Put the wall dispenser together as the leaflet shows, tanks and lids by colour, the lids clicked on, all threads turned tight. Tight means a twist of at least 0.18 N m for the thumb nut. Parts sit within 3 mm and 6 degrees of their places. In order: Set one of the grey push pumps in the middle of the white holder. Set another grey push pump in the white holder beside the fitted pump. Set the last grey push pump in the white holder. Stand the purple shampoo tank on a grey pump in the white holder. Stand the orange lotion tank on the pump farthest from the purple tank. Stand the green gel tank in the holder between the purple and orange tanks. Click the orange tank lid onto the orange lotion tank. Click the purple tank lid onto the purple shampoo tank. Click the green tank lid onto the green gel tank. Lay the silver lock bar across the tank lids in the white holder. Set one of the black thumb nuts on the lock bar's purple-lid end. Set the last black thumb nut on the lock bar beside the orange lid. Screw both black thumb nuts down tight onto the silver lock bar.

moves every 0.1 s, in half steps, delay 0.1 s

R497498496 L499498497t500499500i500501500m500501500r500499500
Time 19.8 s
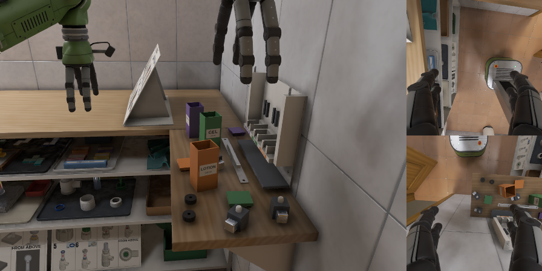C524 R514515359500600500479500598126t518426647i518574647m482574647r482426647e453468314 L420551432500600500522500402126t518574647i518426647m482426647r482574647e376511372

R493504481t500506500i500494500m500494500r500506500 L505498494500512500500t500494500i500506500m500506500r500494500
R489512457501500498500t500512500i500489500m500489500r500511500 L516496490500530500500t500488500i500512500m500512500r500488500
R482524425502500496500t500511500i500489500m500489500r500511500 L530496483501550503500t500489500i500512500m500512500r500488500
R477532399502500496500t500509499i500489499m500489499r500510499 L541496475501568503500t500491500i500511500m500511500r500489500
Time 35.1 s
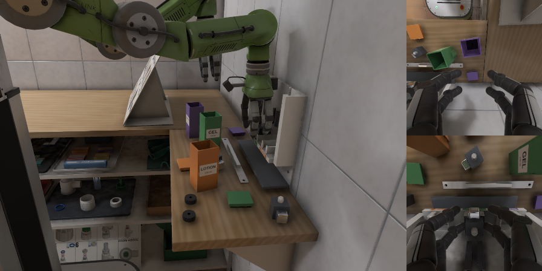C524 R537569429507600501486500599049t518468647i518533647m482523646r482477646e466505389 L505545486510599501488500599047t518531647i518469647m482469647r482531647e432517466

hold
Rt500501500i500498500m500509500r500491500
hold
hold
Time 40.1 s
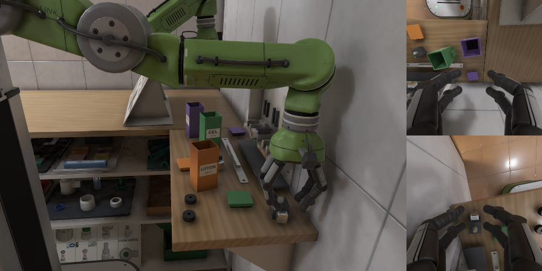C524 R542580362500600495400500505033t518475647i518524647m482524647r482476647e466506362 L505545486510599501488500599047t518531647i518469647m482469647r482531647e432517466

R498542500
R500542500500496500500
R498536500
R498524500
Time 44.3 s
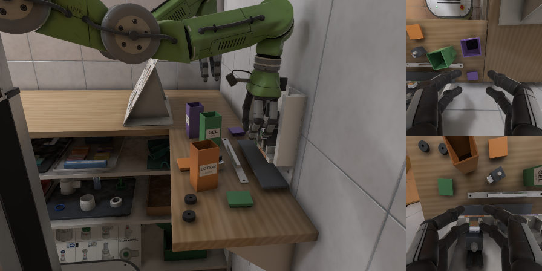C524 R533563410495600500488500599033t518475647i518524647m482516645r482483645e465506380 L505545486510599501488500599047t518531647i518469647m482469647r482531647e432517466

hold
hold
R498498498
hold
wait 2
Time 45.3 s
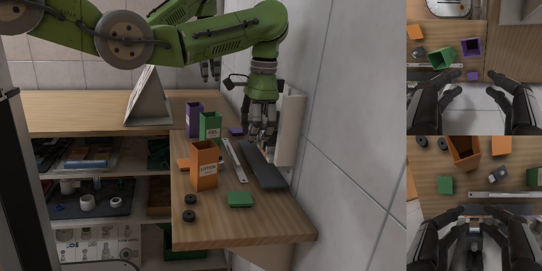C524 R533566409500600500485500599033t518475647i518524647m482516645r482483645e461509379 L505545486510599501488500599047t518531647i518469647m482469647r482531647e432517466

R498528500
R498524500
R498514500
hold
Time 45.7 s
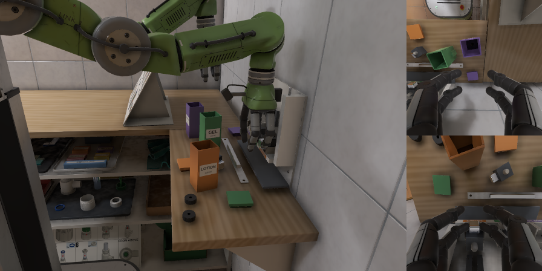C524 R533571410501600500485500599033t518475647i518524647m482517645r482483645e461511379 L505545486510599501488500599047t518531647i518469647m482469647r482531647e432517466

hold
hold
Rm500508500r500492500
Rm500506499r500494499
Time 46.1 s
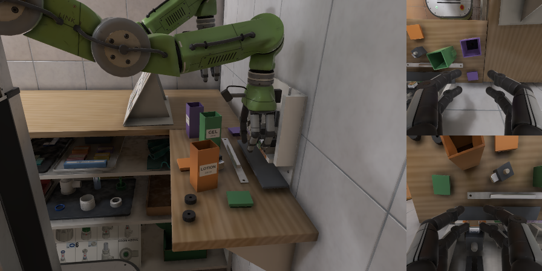C524 R533571410501600500485500599033t518475647i518524647m482517645r482483645e461511379 L505545486510599501488500599047t518531647i518469647m482469647r482531647e432517466

Rm500506498r500494498
Rm500507500r500493500
Rm500504502r500496502
Rm500502503r500498503
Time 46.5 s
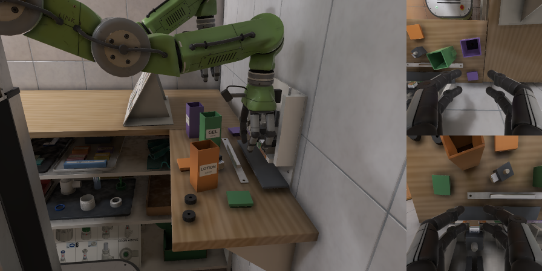C524 R533571410501600500485500599033t518475647i518524647m482524644r482476644e461511379 L505545486510599501488500599047t518531647i518469647m482469647r482531647e432517466

Rr500501502
hold
Rm500499500
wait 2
R492484497500496500500t500495500i500506500m500505500r500494500
R484472496500486500500t500494500i500507500m500506500
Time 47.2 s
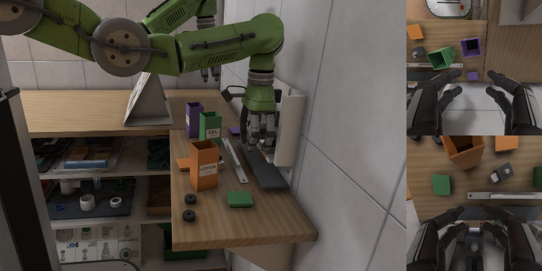C524 R533570409501600500485500599033t518475647i518524647m482525646r482475646e460511379 L505545486510599501488500599047t518531647i518469647m482469647r482531647e432517466

R468478498500462500500
R452492500500438498500r500497500
R444506509500420498500
R449516519500412500500
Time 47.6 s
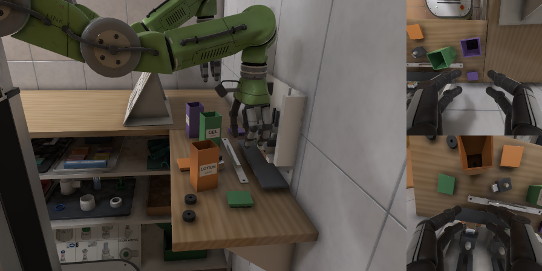C524 R527567409502600501460500592045t518470647i518531647m482531647r482470647e455512377 L505545486510599501488500599047t518531647i518469647m482469647r482531647e432517466

R458524529500408500500
R463526533500408500500
R465526538500406500500
R467522538502408500500
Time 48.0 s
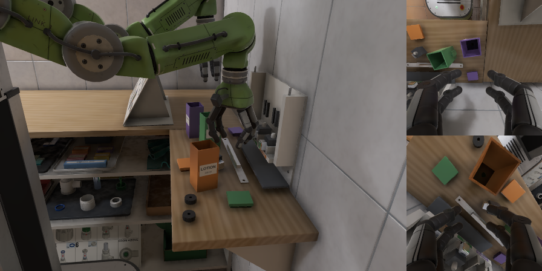C524 R517571415501600502412500547046t518469647i518531647m482531646r482469647e449513377 L505545486510599501488500599047t518531647i518469647m482469647r482531647e432517466

R467518538502408500500
R467516536502406500500
R467512534502410500500e492490511
R470510530502420500500e495490509
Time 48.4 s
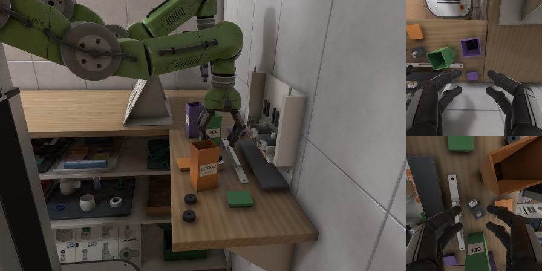C524 R511576424499600502402500481046t518469647i518531647m482531646r482469647e447513380 L505545486510599501488500599047t518531647i518469647m482469647r482531647e432517466

R479512523502442500500e497496508
R486514514502466500500e499502506
R493508505500484500500e500502502
hold
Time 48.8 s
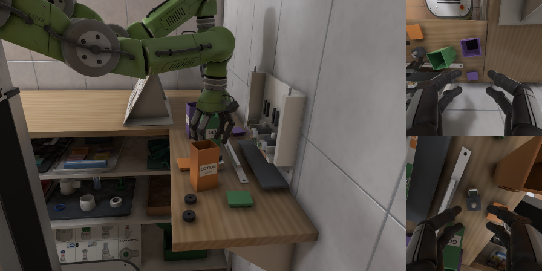C524 R506579429498600503420500440046t518469647i518531647m482531646r482469647e446512381 L505545486510599501488500599047t518531647i518469647m482469647r482531647e432517466

hold
hold
hold
hold
R498524498502500500500
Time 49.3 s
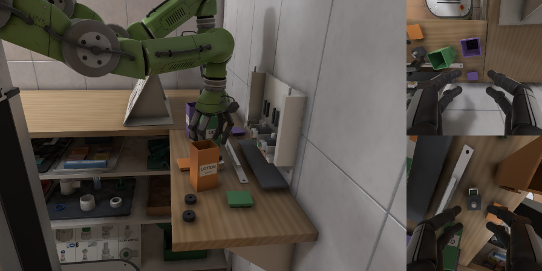C524 R506579429498600502421500438046t518469647i518531647m482531646r482469647e446512381 L505545486510599501488500599047t518531647i518469647m482469647r482531647e432517466

R498546498502498500500
R496550497
R498538500
R498522500
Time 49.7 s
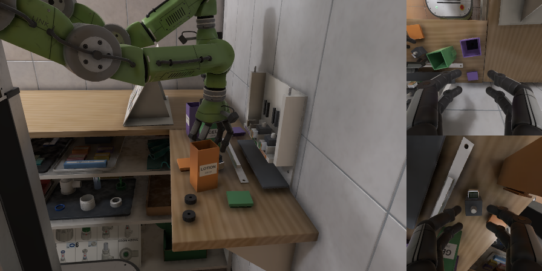C524 R506588429497600503422499438046t518469647i518531647m482531646r482469647e446515382 L505545486510599501488500599047t518531647i518469647m482469647r482531647e432517466

hold
hold
hold
Rt500513501i500493501
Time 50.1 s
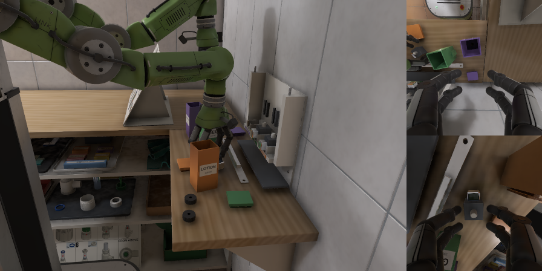C524 R506590429497600503422500438046t518469647i518531647m482531646r482469647e446516382 L505545486510599501488500599047t518531647i518469647m482469647r482531647e432517466

Rt500515500i500489499
Rt500516499i500489499
Rt500518496i500488497
Rt500519494i500486496
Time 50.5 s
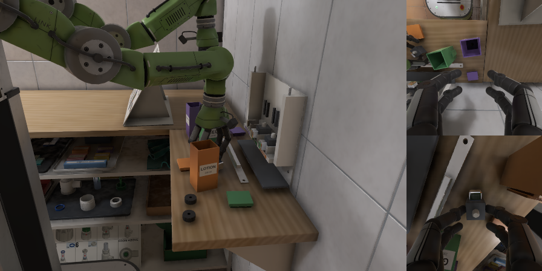C524 R506590429497600503422500438030t518481648i518527647m482531646r482469647e446516382 L505545486510599501488500599047t518531647i518469647m482469647r482531647e432517466

Ri500485496
Rt500514495i500482495
Ri500480495
hold
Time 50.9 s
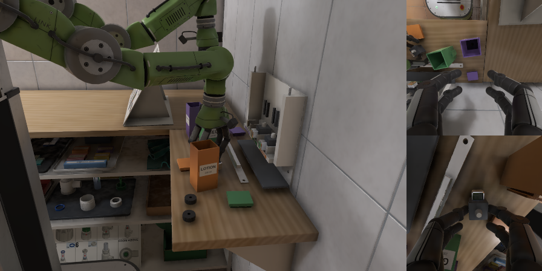C524 R506590429497600503422500438029t518485647i518530648m482531646r482469647e446516382 L505545486510599501488500599047t518531647i518469647m482469647r482531647e432517466

hold
R498484498500502498500
R500470502500508498500
R502472514500526500500
R507482525500548502500
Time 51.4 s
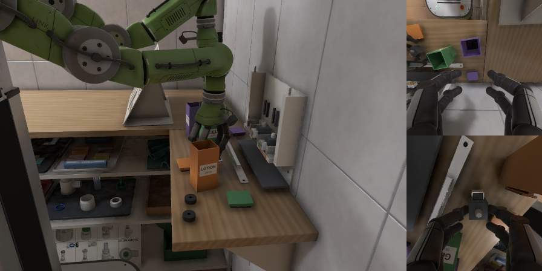C524 R506587429498600503420501440029t518485647i518530648m482531646r482469647e445515381 L505545486510599501488500599047t518531647i518469647m482469647r482531647e432517466

R510494532500562500500
R510500534500562500500
R505510523500546500500
R503516510500526500500
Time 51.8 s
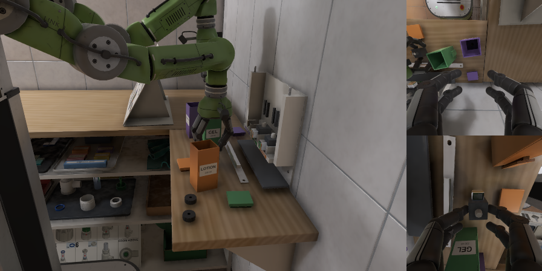C524 R508585437499600503402500480029t518485647i518530648m482531646r482469647e449514386 L505545486510599501488500599047t518531647i518469647m482469647r482531647e432517466

R499520504500512500500
R498518500502504498500
R498510498
hold
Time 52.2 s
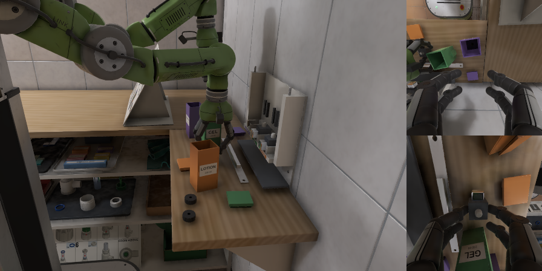C524 R509589438499600503401500488029t518485647i518530648m482531646r482469647e450515387 L505545486510599501488500599047t518531647i518469647m482469647r482531647e432517466

hold
hold
Rt500487499i500499500
Rt500490498
Rt500492496i500501500
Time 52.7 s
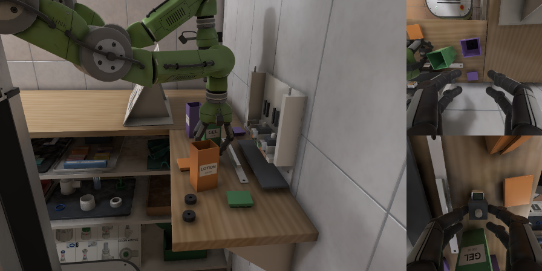C524 R509589437500600504401500488030t518483647i518529648m482531646r482469647e449516387 L505545486510599501488500599047t518531647i518469647m482469647r482531647e432517466

Rt500487498
Rt500490501
Rt500494502i500501499
Rt500501502i500501499
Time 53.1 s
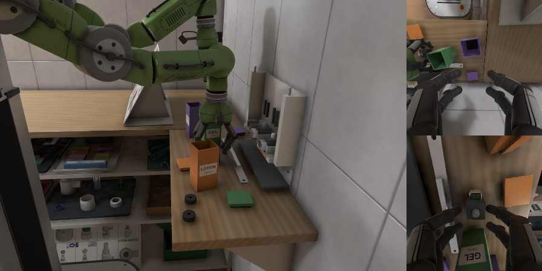C524 R509589437500600504401500488046t518468645i518530648m482531646r482469647e449516387 L505545486510599501488500599047t518531647i518469647m482469647r482531647e432517466

hold
hold
Ri500501500
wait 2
R498480498
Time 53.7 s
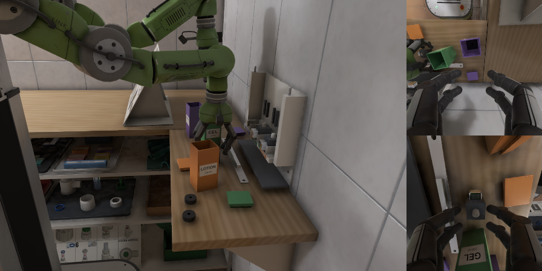C524 R509589437500600504401500488046t518469647i518531647m482531646r482469647e449516387 L505545486510599501488500599047t518531647i518469647m482469647r482531647e432517466

R499460496
R498446488498500500500
R498446471494500499500
R499460445490500501500
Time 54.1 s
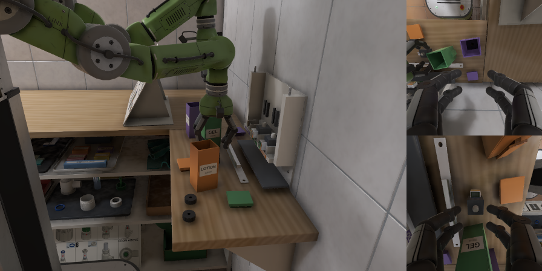C524 R509581436500600503401501488046t518469647i518531647m482531646r482469647e448514385 L505545486510599501488500599047t518531647i518469647m482469647r482531647e432517466

R500482425488500500500
R498502435490500501500
R498514457492500499500
R499512480
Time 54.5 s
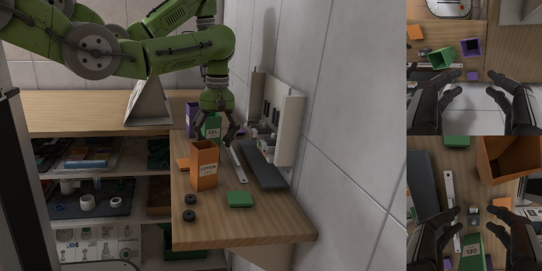C524 R509578424501600497401500488046t518469647i518531647m482531646r482469647e446514381 L505545486510599501488500599047t518531647i518469647m482469647r482531647e432517466

R499504492
hold
hold
Rt500507500i500494500m500494500r500507500
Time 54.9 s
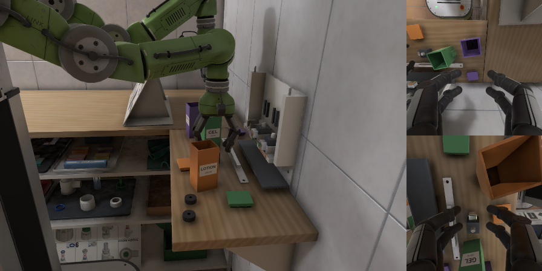C524 R509579421501600495401500488046t518469647i518531647m482531646r482469647e445514380 L505545486510599501488500599047t518531647i518469647m482469647r482531647e432517466

hold
Ri500494500
Rr500502500
hold
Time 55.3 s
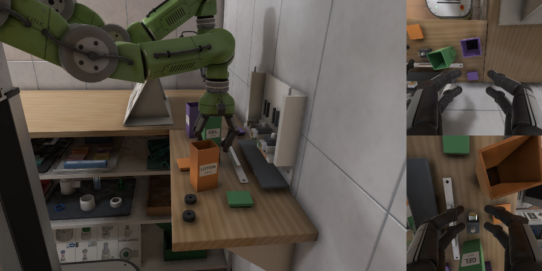C524 R509579421501600495401500488035t518475647i518526647m482526646r482475647e445514380 L505545486510599501488500599047t518531647i518469647m482469647r482531647e432517466

hold
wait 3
R502516500
R506534501500498502500
R504544499
